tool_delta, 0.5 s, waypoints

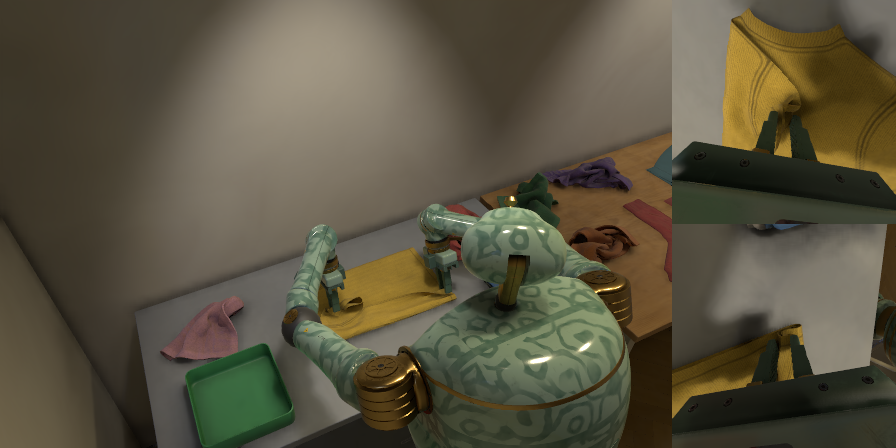R 254 1123 1032, 16 91 -38, 37 -41 -83, 18. L -68 1119 976, 11 96 -26, -39 29 88, 19. Base. Camera 1152, -4 64 77, 100 6 0

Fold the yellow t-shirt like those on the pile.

R500488492528500500509 L500512495482500500509
